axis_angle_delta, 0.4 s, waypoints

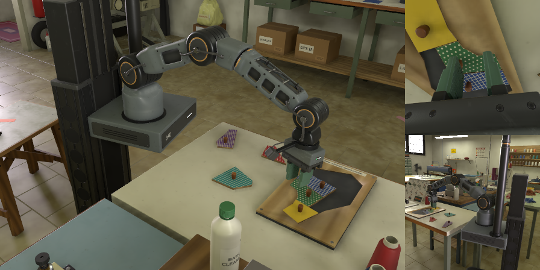R 638 -173 65, -3 -5 -100, -84 54 -1, 30. Base. Camera 723 -1049 677, -33 80 -50, 92 39 1

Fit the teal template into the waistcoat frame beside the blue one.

position: -16.3 0.0 0.4; rotation: -0.80 0.44 0.41 17.8
base: 0.0 0.0 0.0
